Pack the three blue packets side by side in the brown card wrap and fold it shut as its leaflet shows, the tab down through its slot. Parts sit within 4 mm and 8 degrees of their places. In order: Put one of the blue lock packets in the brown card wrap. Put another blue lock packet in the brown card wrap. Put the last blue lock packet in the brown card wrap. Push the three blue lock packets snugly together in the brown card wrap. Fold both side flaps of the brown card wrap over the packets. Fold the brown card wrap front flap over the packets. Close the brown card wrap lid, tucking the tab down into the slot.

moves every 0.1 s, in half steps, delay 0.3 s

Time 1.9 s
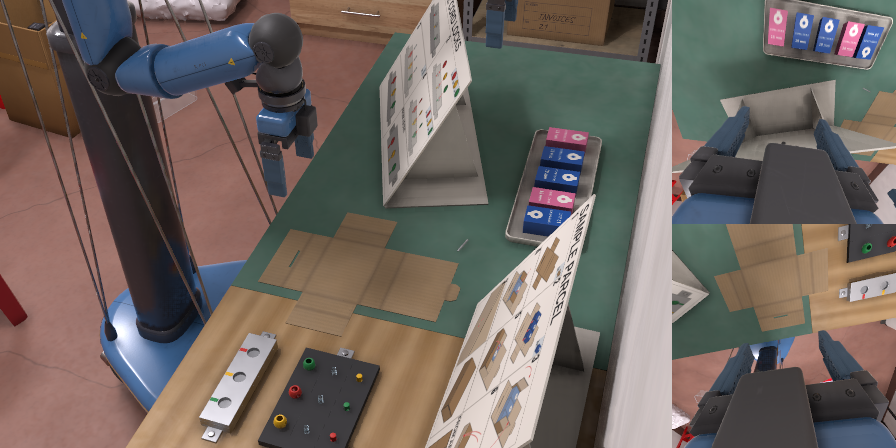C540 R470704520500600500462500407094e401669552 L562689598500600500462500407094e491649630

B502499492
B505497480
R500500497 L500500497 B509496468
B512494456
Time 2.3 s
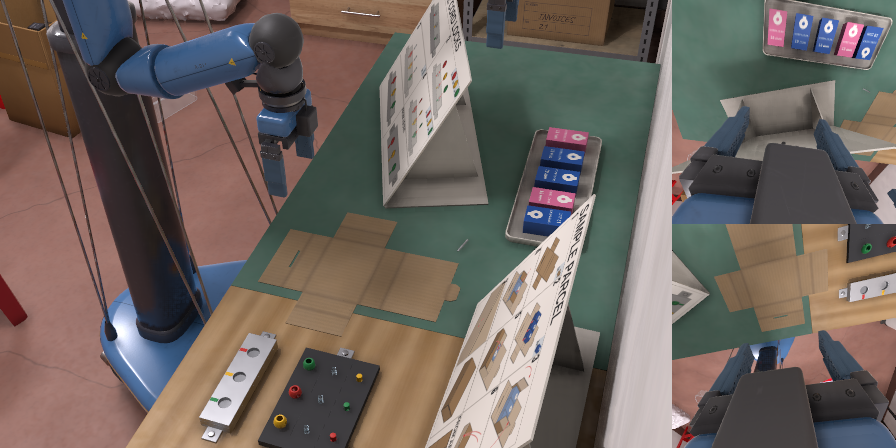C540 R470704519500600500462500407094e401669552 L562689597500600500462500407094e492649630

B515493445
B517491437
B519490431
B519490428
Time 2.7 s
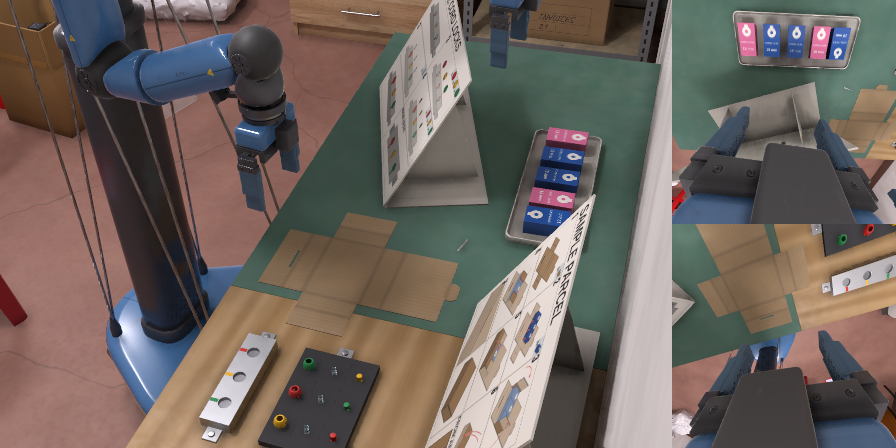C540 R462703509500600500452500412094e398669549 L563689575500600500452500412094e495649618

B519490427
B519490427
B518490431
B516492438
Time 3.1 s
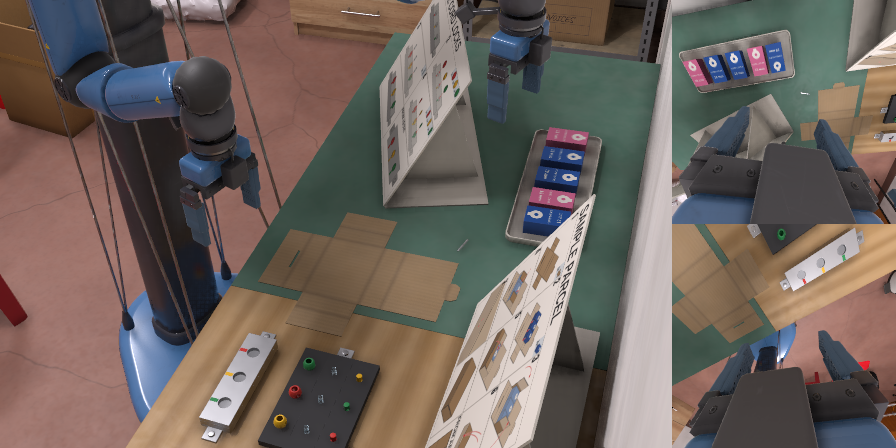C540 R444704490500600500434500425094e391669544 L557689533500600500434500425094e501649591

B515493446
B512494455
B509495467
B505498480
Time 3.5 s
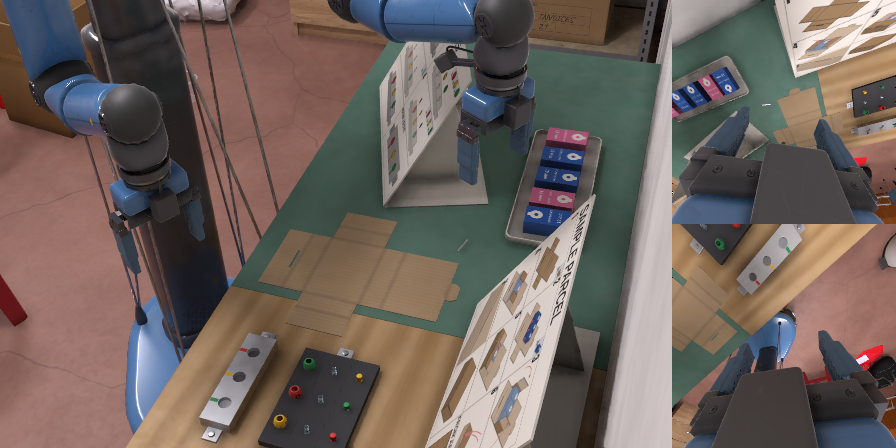C540 R424704476500600500420500440094e383669540 L543689496500600500420500440094e499649563

hold
hold
hold
hold
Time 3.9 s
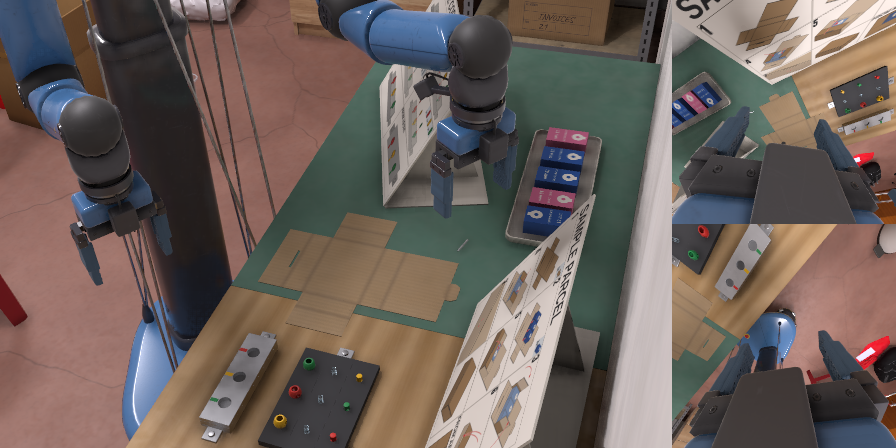C540 R415704472500600500415500447094e378669539 L535689481500600500415500447094e497649549

hold
hold
R522512491500492500500 L514514518500508500500
R548524486500484500500 L532528541500520500500
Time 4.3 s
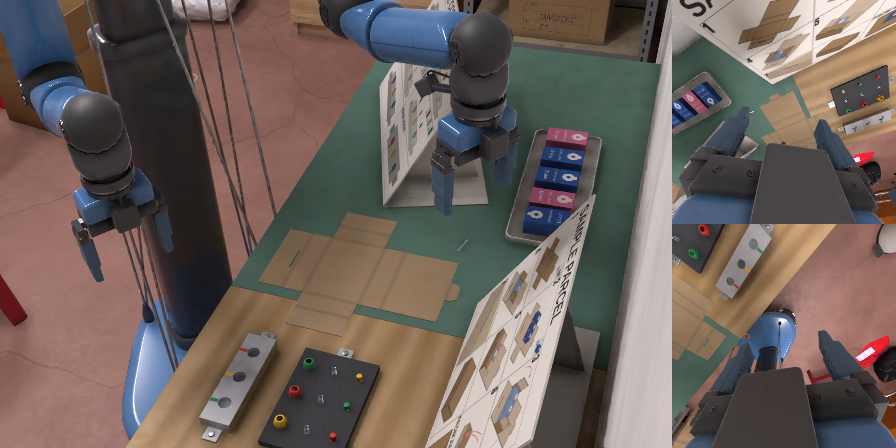C540 R415704473500600500415500447094e378669539 L536689482500600500415500447094e497649549

R573536483500478500500 L547544563500528500500
R590544477500472500500 L559556577500534500500
R598548473498468499500 L565566584500538500500
R600550470498466499500 L565570584500540500500
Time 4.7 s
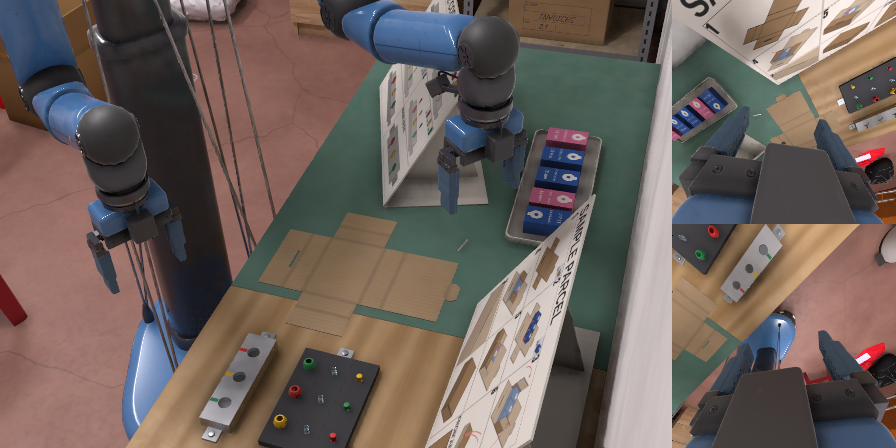C540 R420707471500600500419500442094e380669536 L539692486500600500412500453094e498650552

R601552469500466497500 L561572581500540500500
R601552469500466497500 L560574580501538498500
R599550472498466499500 L560576580501536498500
R595546474498468499500 L560578580500536500500
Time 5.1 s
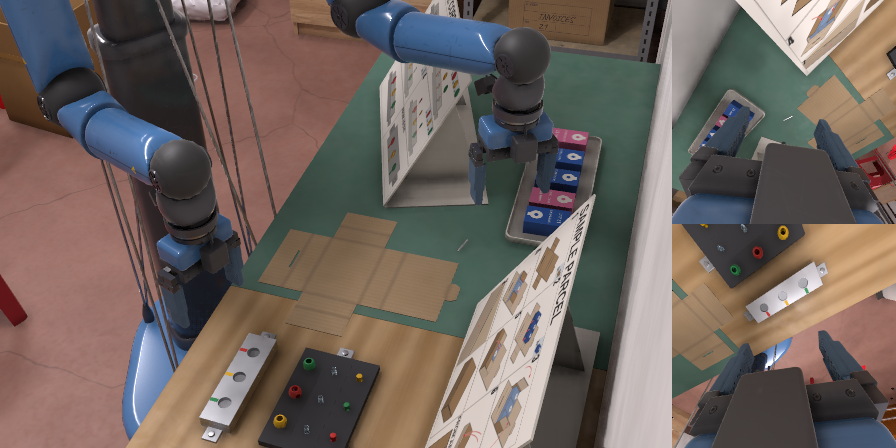C540 R444719464499600500437500422094e390667526 L554708506500600500401499484094e500656563

R580538477500474497500 L558578576498536499500
R560528483500480497500 L554576571500534497500
R533514490 L544564558501528498500
L532546544501520498500
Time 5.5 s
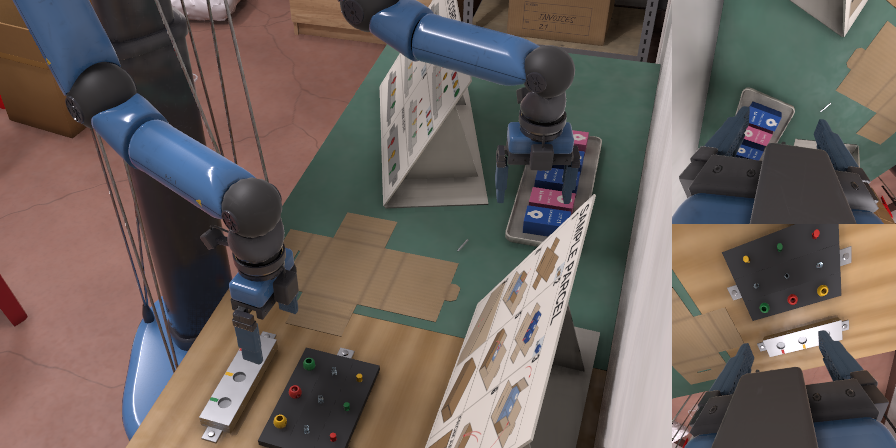C540 R464730458499600500458500409094e406660514 L568726524499600500401499512094e504657571

L516522522500510497500
R497500500500500500500
L500498500500500500500
L500500500
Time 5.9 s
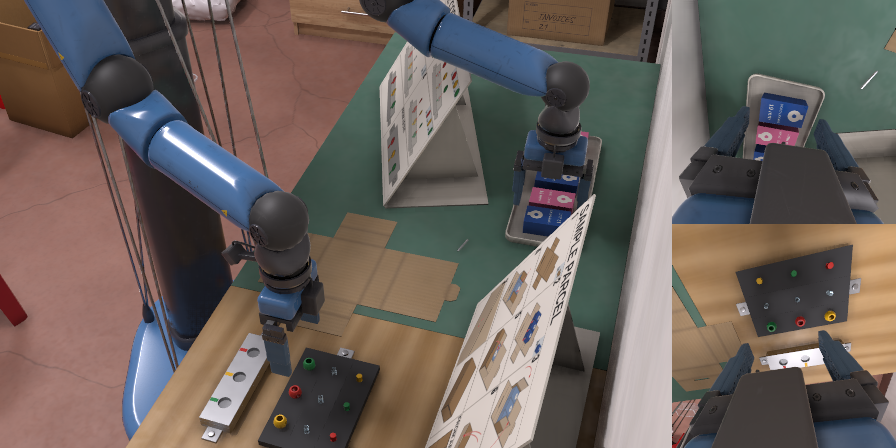C540 R471733456500600500464500407094e413655509 L577739536500600500405500530094e511654574

hold
L500502500500500500497
L500516500
L500534500500500500494
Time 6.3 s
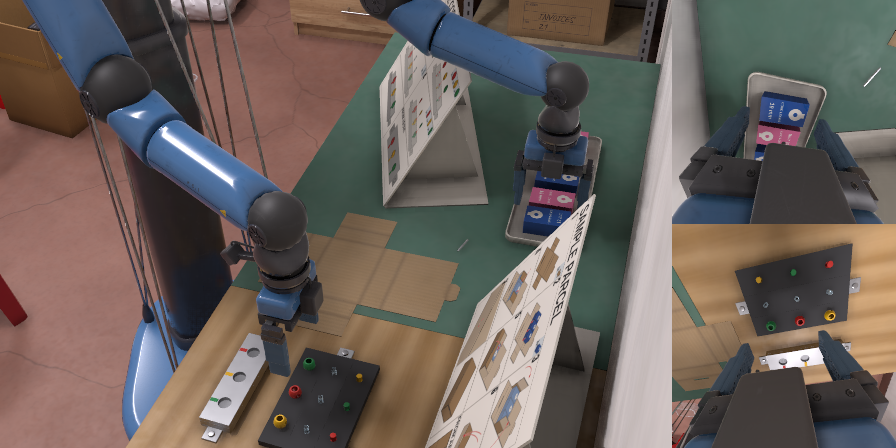C540 R471733456500600500464500407094e413655509 L577739536500600500405500531094e511654574

L502540501
L502538501
L502524501
L502510501501500498480
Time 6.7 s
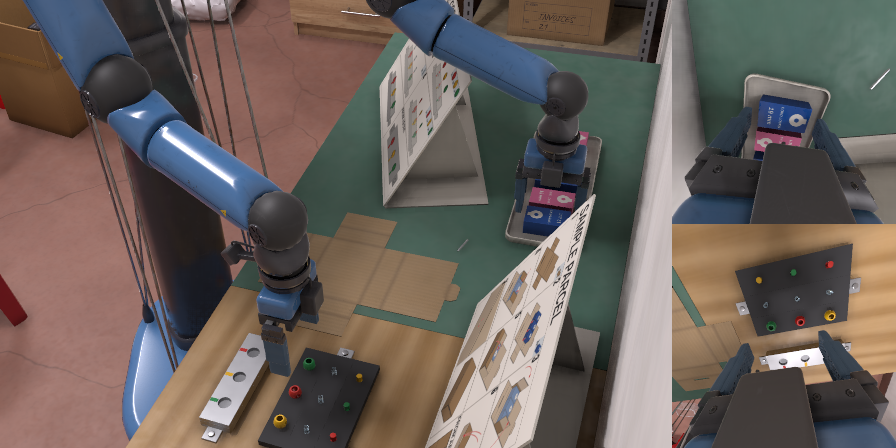C540 R471733456500600500464500407094e413655509 L577744536500600500405500531088e513653573

hold
hold
hold
L500496500
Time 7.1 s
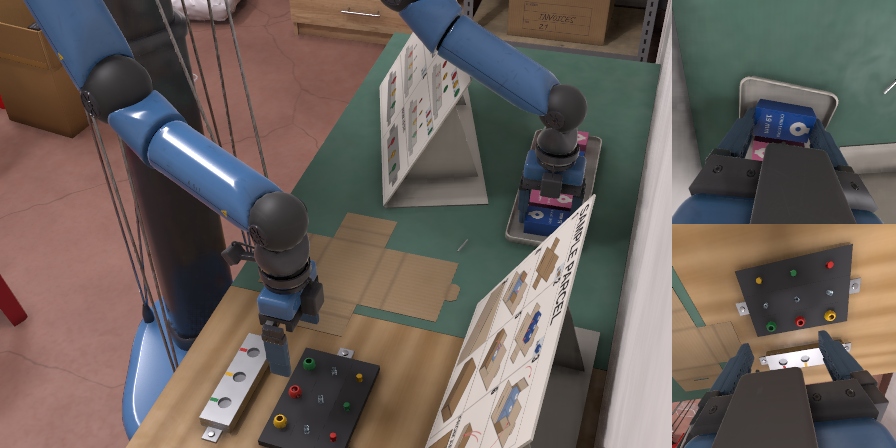C540 R471733456500600500464500407094e413655509 L577749536500600501405500531075e518649570

L500476500
L498452499500496500500
L488440493500484500500
L478440486500468500500
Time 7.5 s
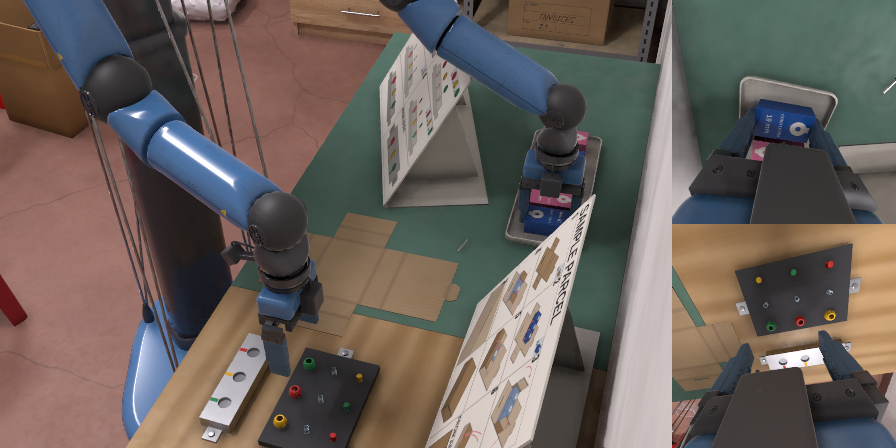C540 R471733456500600500464500407094e413655509 L577748536500600501405500531074e517649571

L471460478500448500500
L463484472499432502500
L457498470499428502500
L454498471500428500500
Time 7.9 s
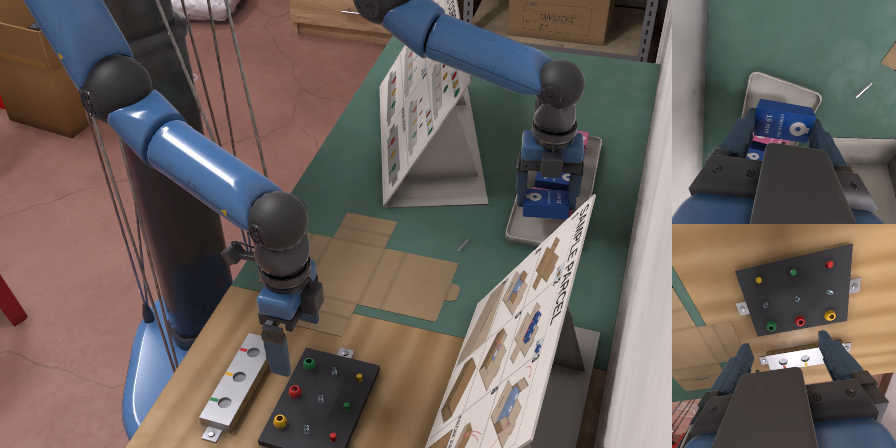C540 R471733456500600500464500407094e413655509 L574736534501600500401501513074e509656574

L447498470500428500500
L443498470500428500500
L440500473500426500500
L438500476499426502500
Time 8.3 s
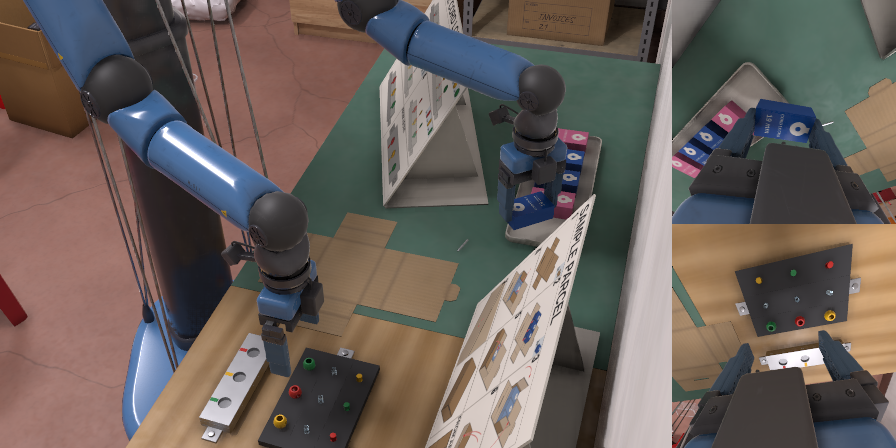C540 R471733456500600500464500407094e413655509 L564735527500600501409501459074e503659574

L434502475497428500500
L429504474500428500500
L424504475500426500500
L422502477500426500500
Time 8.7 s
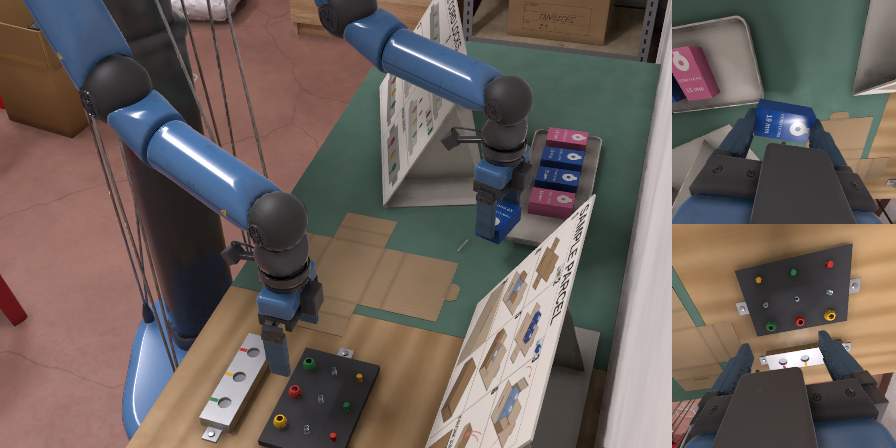C540 R471733456500600500464500407094e413655509 L553735522500600501439501421074e495662575

L417504477499428502500
L414504475499428502500
L410504477500426500500
L406504479500426500500
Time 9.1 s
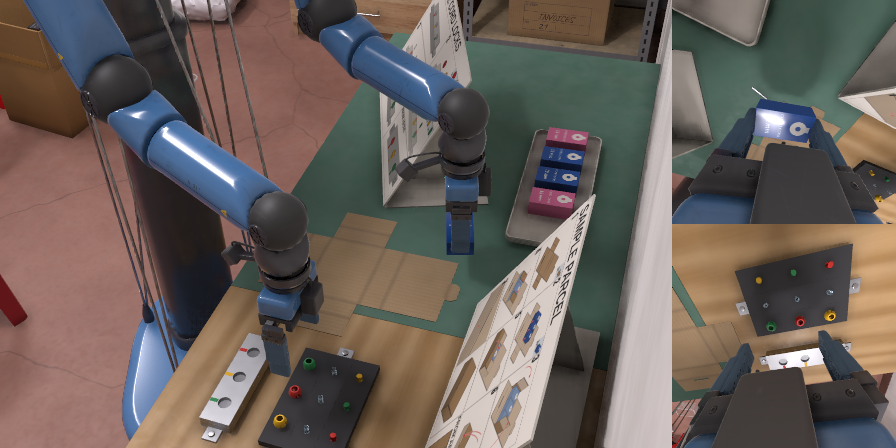C540 R471733456500600500464500407094e413655509 L534736515501600501498501400074e486665577

L403506479497428500500
L398508479497428500500
L396508482499428502500
L400506483499432502500
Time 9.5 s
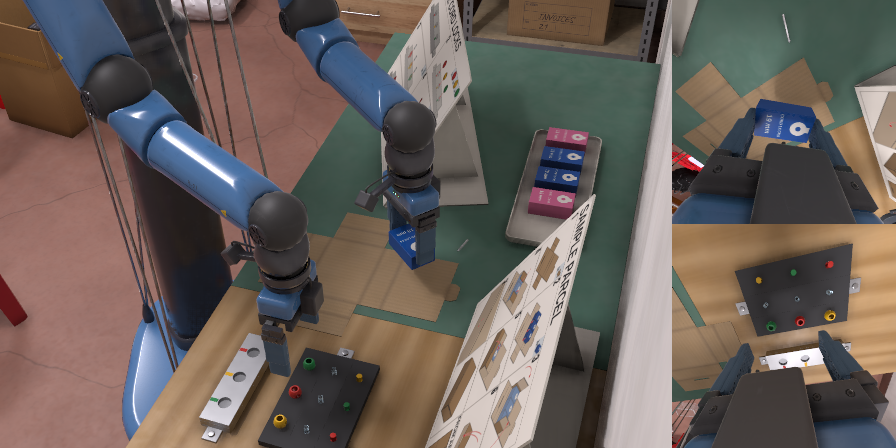C540 R471733456500600500464500407094e413655509 L516737511501600501545500411074e478667580

L416506485500444500500
L438504489500458500500
L468502493499478502500
L491500498
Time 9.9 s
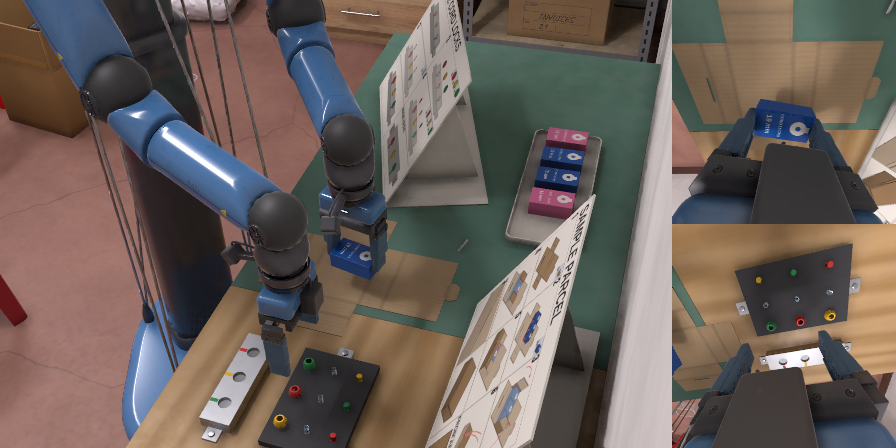C540 R471733456500600500464500407094e413655509 L491738506501600500587499451074e472668583

hold
hold
L499520502502498501500
L497538500
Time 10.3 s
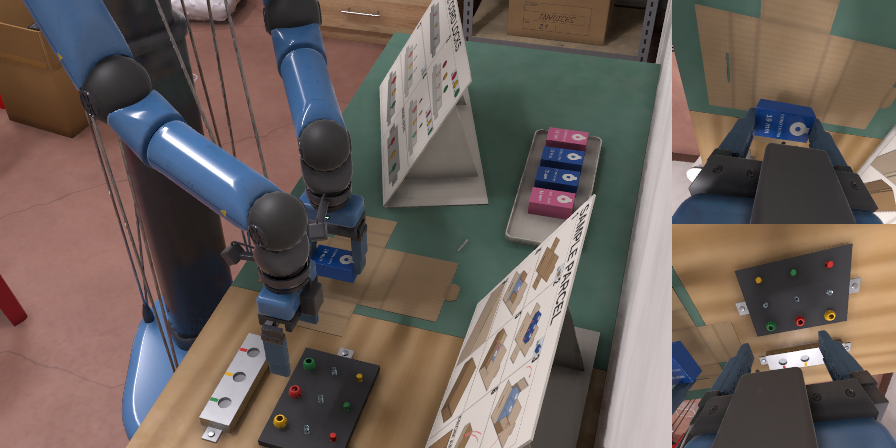C540 R471733456500600500464500407094e413655509 L485739505501600500593499464074e471668583

L498542499
L500538500
L500526500
L500510500498500499514
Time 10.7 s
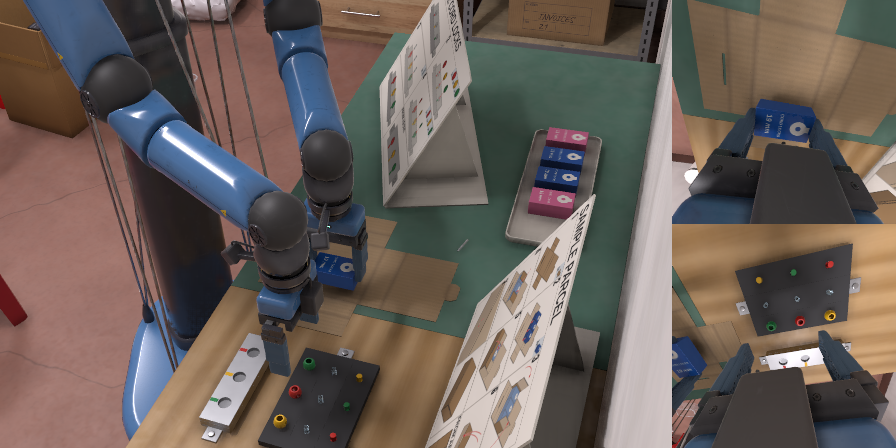C540 R471733456500600500464500407094e413655509 L485744505500600501594500465074e471667582

L500502500
hold
hold
hold
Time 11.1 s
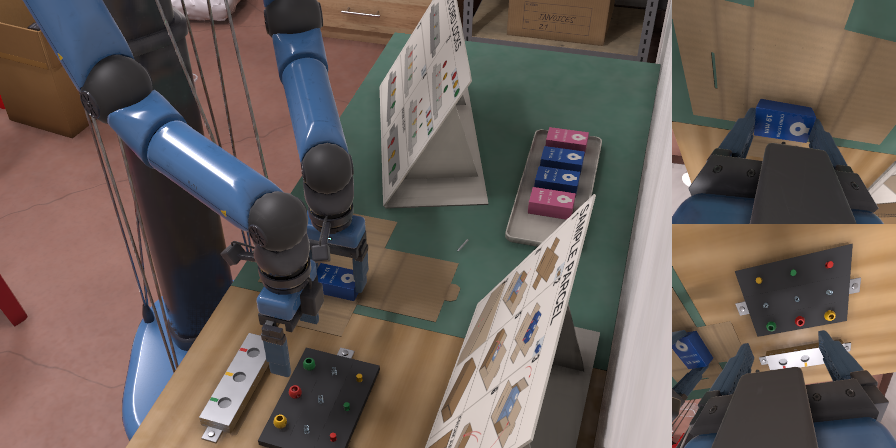C540 R471733456500600500464500407094e413655509 L485749505500600500594500465074e471667580

hold
L499496502
L502474501
L508454499500500500504
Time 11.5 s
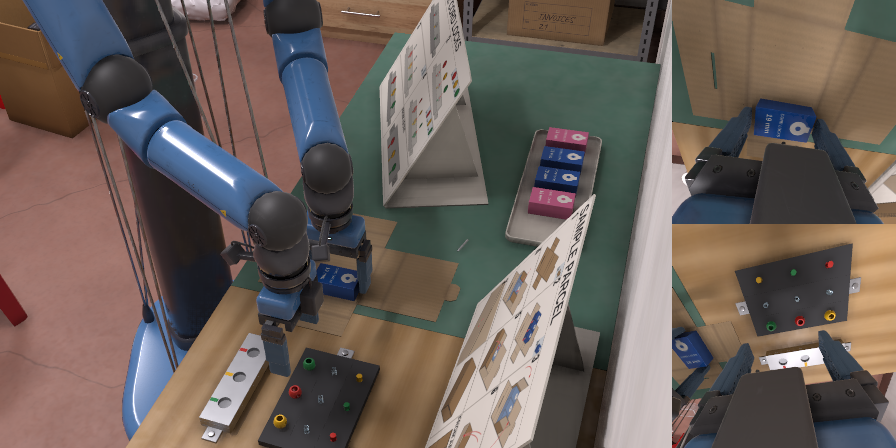C540 R471733456500600500464500407094e413655509 L485749505500600500594500465088e471667580

L539450494
L574458488
L600472483
L613488483
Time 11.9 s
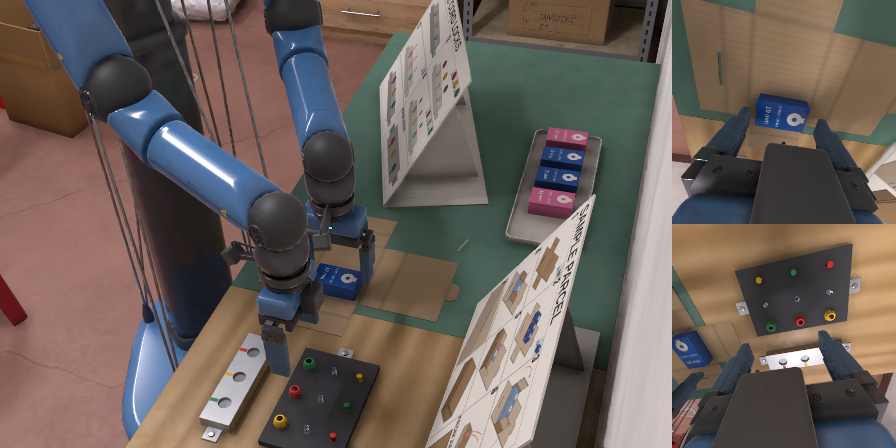C540 R471733456500600500464500407094e413655509 L487743505500600500594500465092e471667582

R500500500 L618494489
L620494497500500500500
L617494508
L616494515
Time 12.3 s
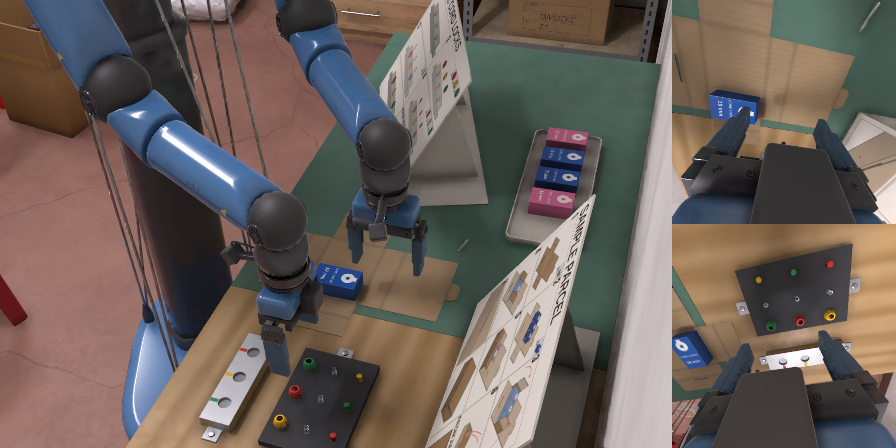C540 R471733456500600500464500407094e413655509 L509738501500600500594500465092e477666575

L614494525501498498500
L611496539
L606498552
L600498560
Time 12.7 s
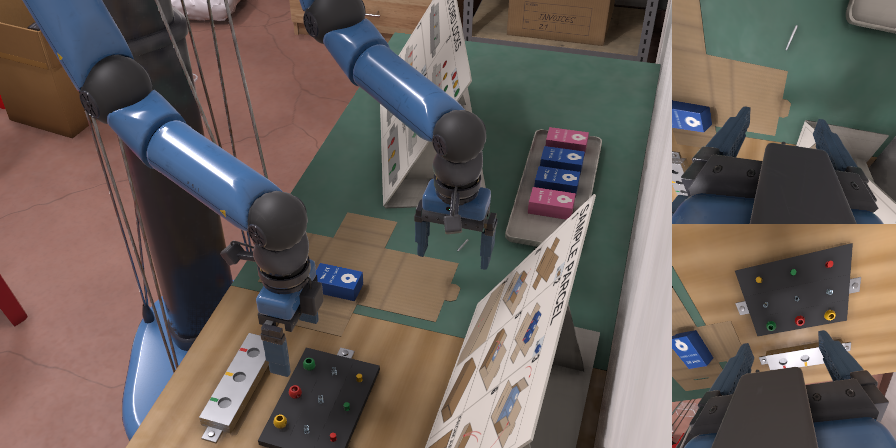C540 R470733456500600500464500407094e413655509 L536736504499600500594501465092e489661568

L593498570
L587500581498498499500
L577502591
L568502596
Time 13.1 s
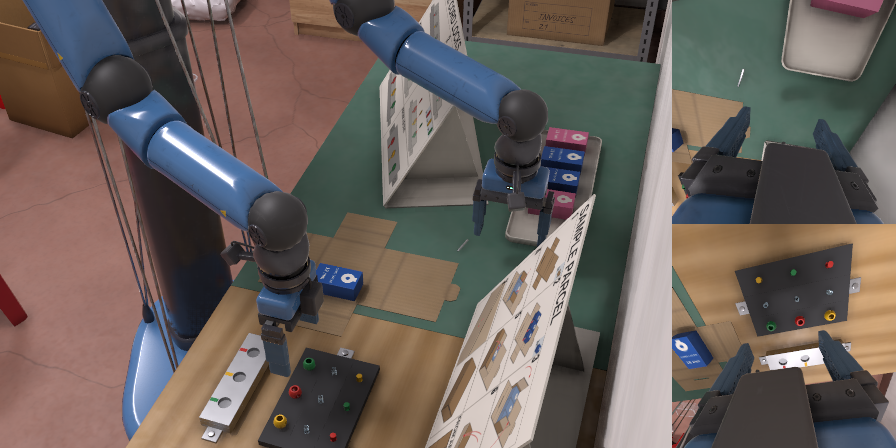C540 R471733456500600500464500407094e413655509 L559736516499600500594501466092e501657567

L559502602
L552502604
L545504606
L539504602503498500500
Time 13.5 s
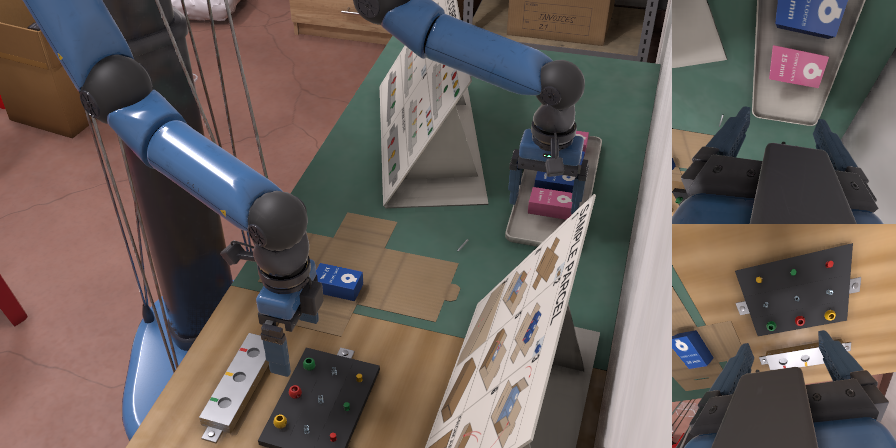C540 R471733456500600500464500407094e413655509 L576737536500600499594500466092e509656574

L529504584
L522502561
L512502534
hold
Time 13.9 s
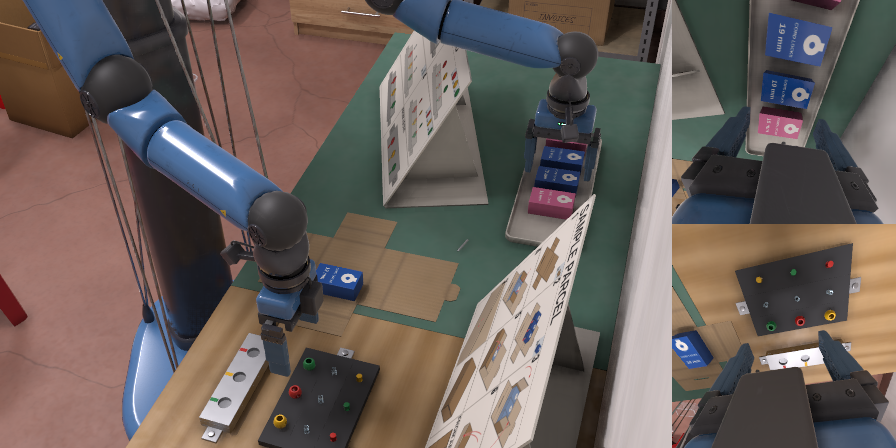C540 R471733456500600500464500407094e413655509 L585738559500600500594500467092e513656583

hold
hold
L500498500
hold
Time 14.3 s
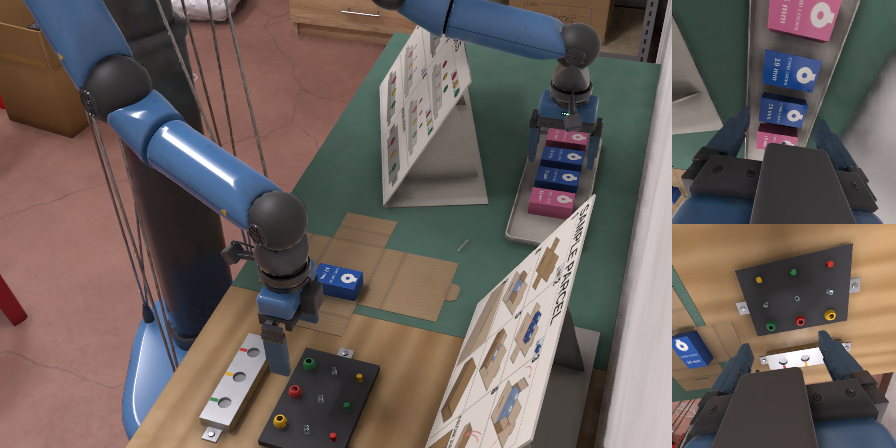C540 R471733456500600500464500407094e413655509 L587738565500600500594501467092e514656586

hold
L499498502
hold
hold
hold
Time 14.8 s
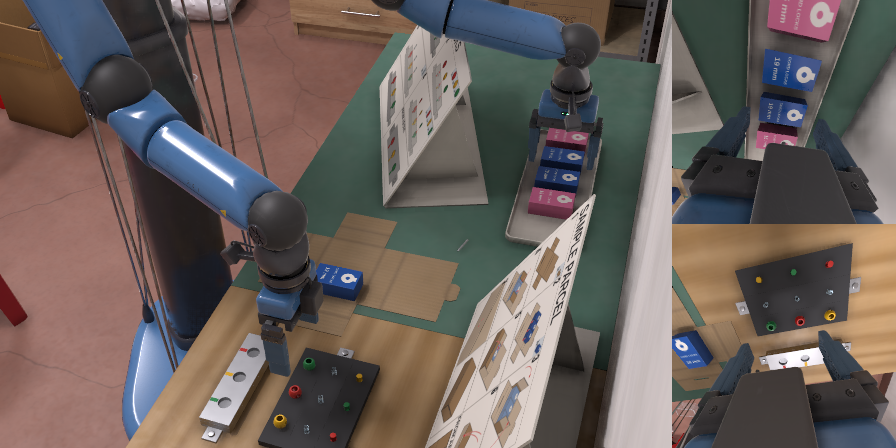C540 R471733456500600500464500407094e413655509 L587738565500600501594500467092e514656586

L497520498498500499500
L495538494498500499496
L496544495
L500540497
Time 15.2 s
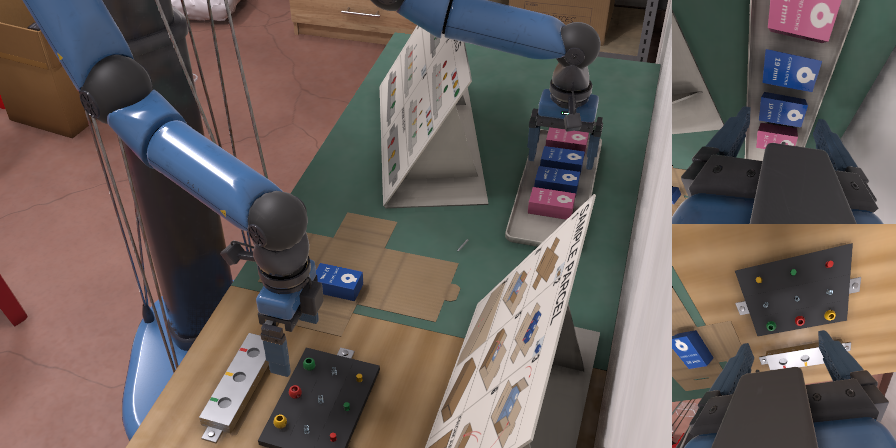C540 R470733456500600500464500407094e413655509 L587738565500600501594500467092e514656586

L498528499
L500510500
L499502502500500500480
hold
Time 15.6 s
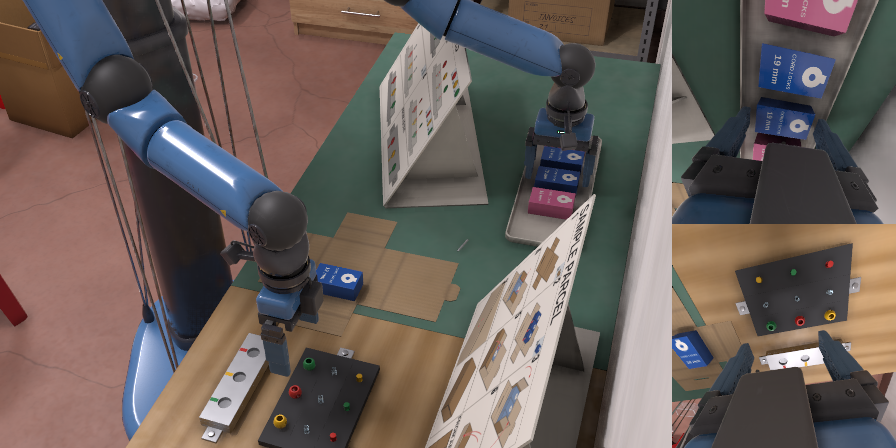C540 R471733456500600500464500407094e413655509 L587748564500600500594500467088e518653585

hold
L500494500
L500472500
L499448494
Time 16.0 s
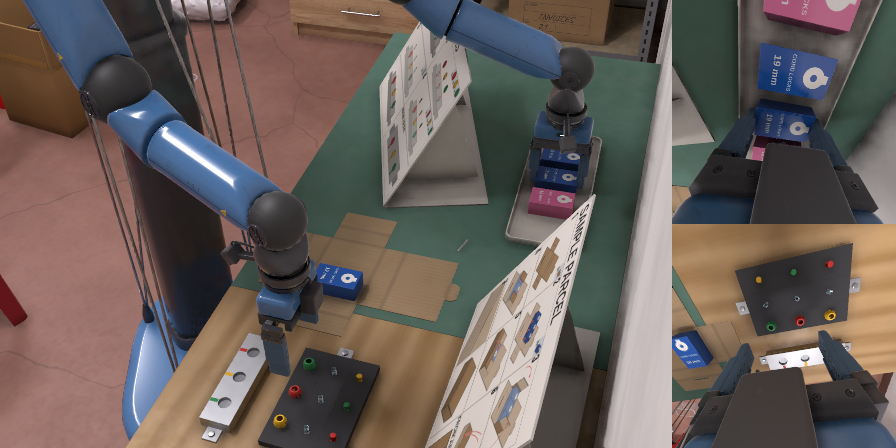C540 R470733456500600500464500407094e413655509 L587749564500600500594500467074e519652584

L495438466
L489442432
L482464401500502500500
L475486384
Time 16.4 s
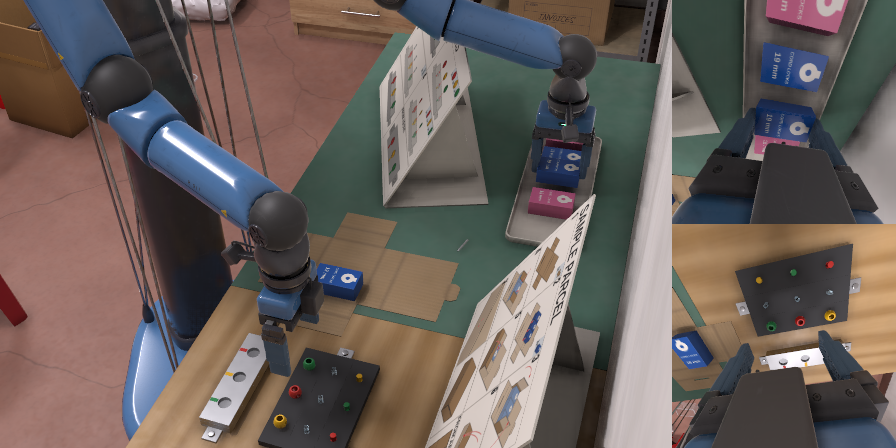C540 R471733456500600500464500407094e413655509 L587741563500600500594500467074e515655585

L461496383
L442500391499502502500
L420500407
L403500422
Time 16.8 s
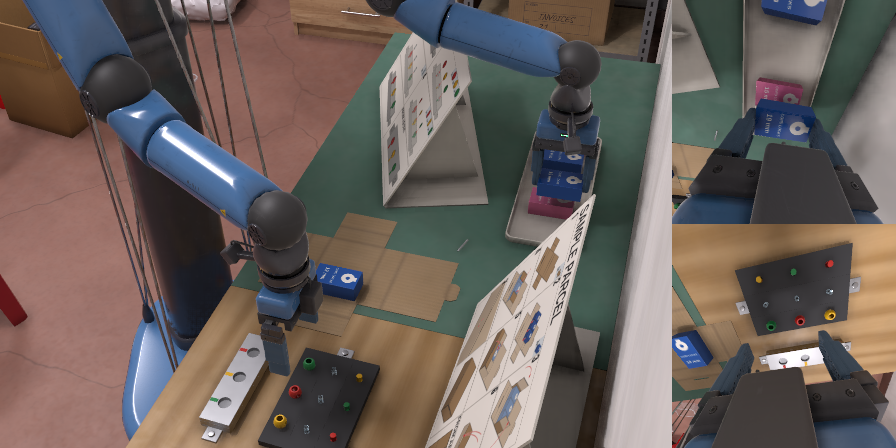C540 R470733456500600500464500407094e413655509 L582734540501600500594500466074e513654577

L391502438
L383504452
L380506467
L377506477500502500500
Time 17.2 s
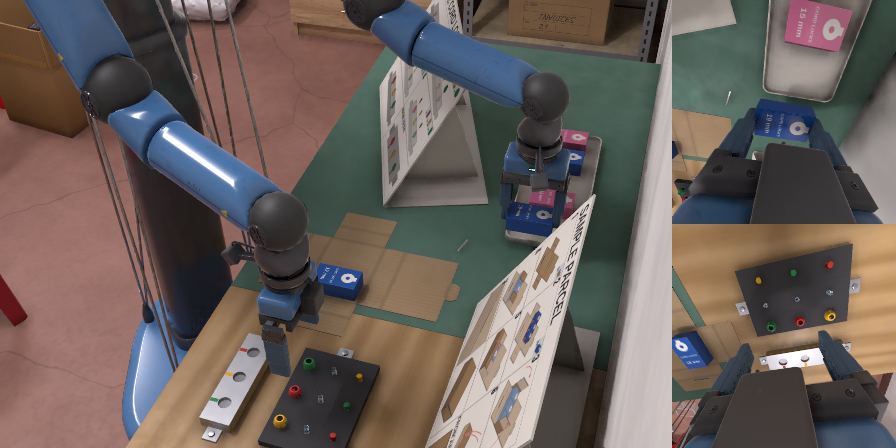C540 R471733456500600500464500407094e413655509 L566735522500600500594500466074e505656570

L375506486
L374506495
L374506505
L376506509499502502500
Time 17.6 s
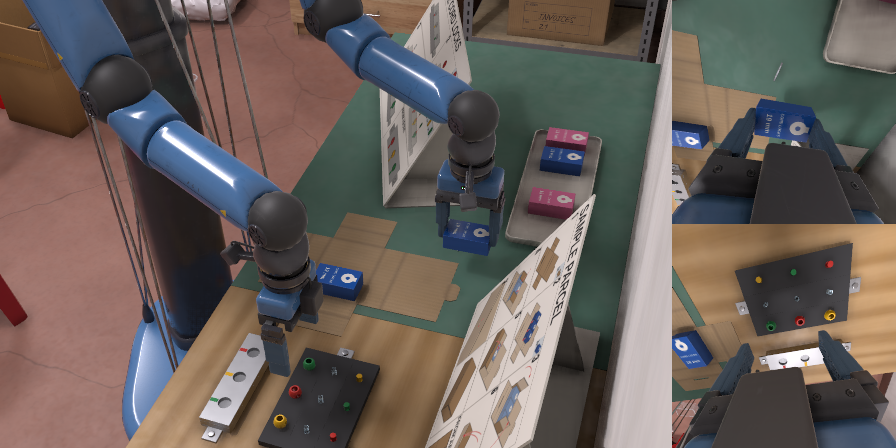C540 R471733456500600500464500407094e413655509 L536736513501600500594499465074e489663575

L379508511
L385508513
L406506512
L433504509
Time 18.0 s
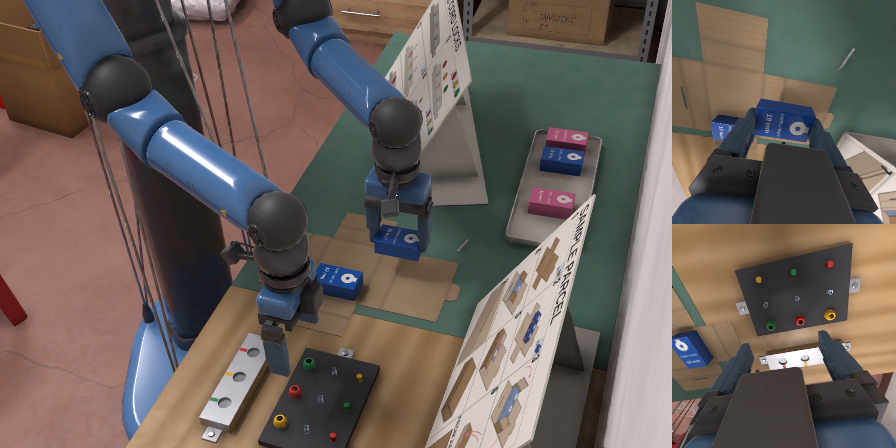C540 R470733456500600500464500407094e413655509 L508737514501600500593499464074e475668585

L464502505
hold
hold
hold
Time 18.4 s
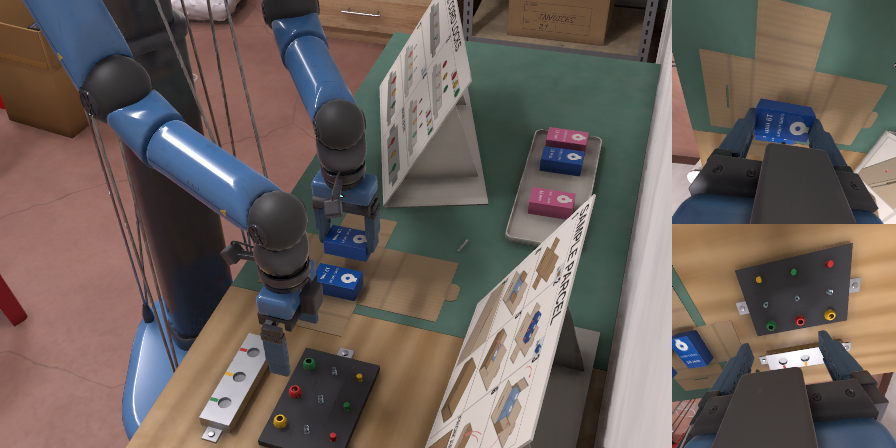C540 R470733456500600500464500407094e413655509 L490738517501600500593499464074e470669593

hold
hold
L498500499
hold
hold
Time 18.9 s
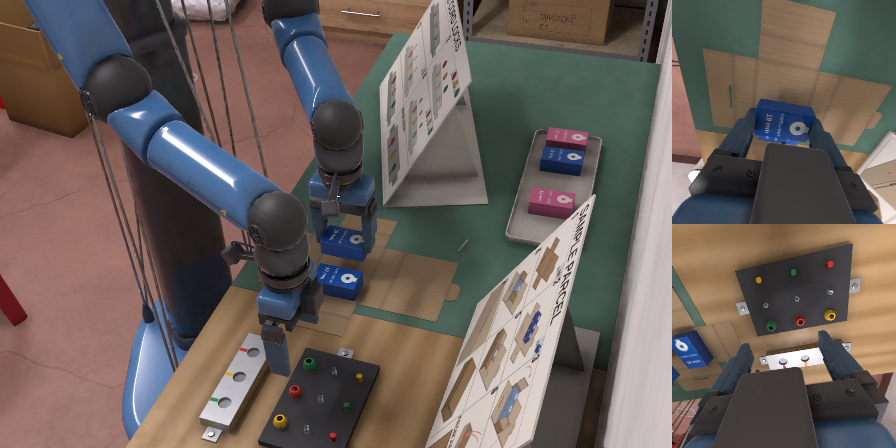C540 R471733456500600500464500407094e413655509 L489738517500600500593500464074e470669594

hold
L500520500
L501540498
L500544497
L498540496
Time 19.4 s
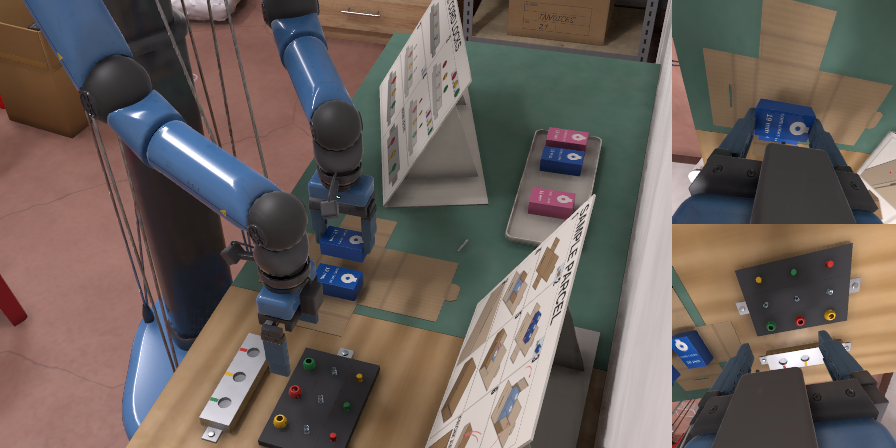C540 R470733456500600500464500407094e413655509 L489738517500600500593500464074e470669594

L500526497500500500500
L500510500500500500514
hold
hold
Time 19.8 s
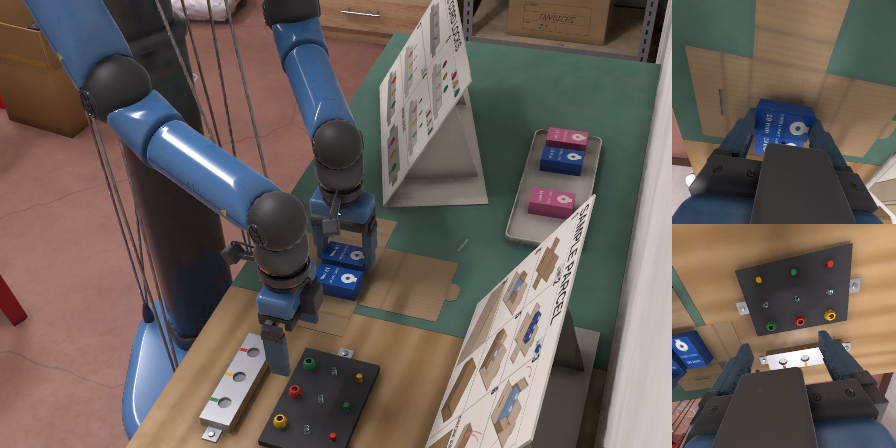C540 R471733456500600500464500407094e413655509 L489748516500600500593500464074e470669591

hold
L500496500500500500503
L501474498
L510452500
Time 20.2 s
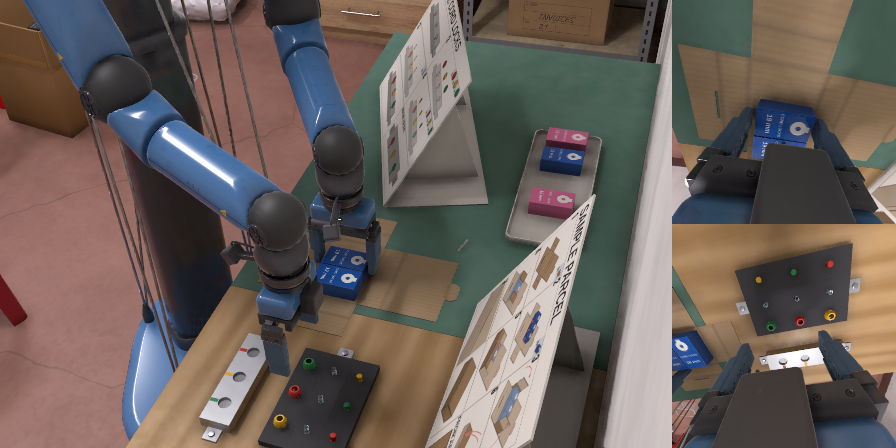C540 R470733456500600500464500407094e413655509 L489749516500600500593500464088e470669591

L543450502
L580462503
L606476502
L618488503
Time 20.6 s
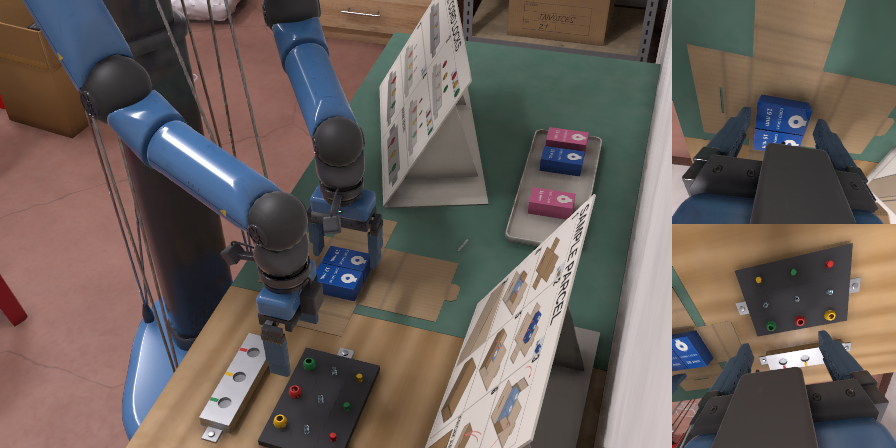C540 R471733456500600500464500407094e413655509 L490744516500600500593500464091e470669592

L622494507500498500500
L623496510
L621496516501500498500
L620494520
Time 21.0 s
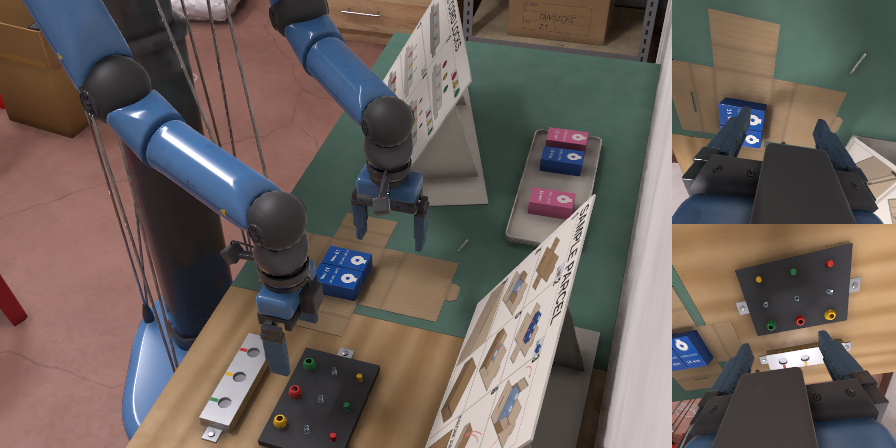C540 R470733456500600500464500407094e413655509 L511738517500600500593500464091e475668587

L618494526
L619496532
L616498539
L612496547501498498500
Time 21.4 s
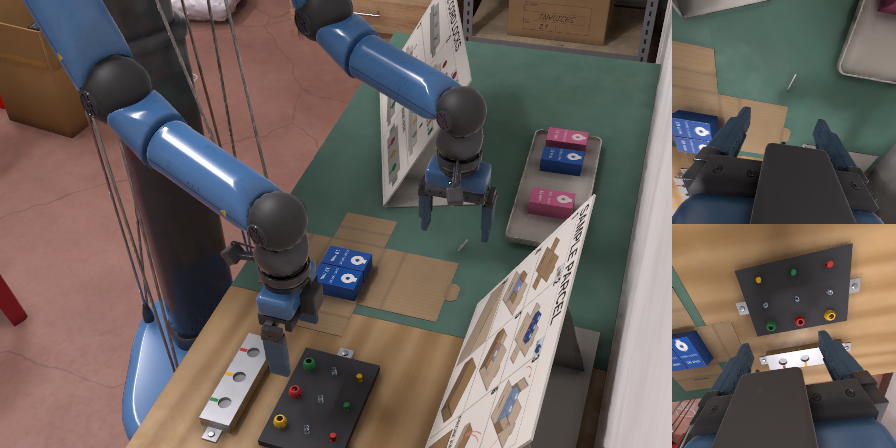C540 R471733456500600500464500407094e413655509 L535737519499600500594501465091e486665579

L606498559
L597498571
L589498582
L579500592498498499503
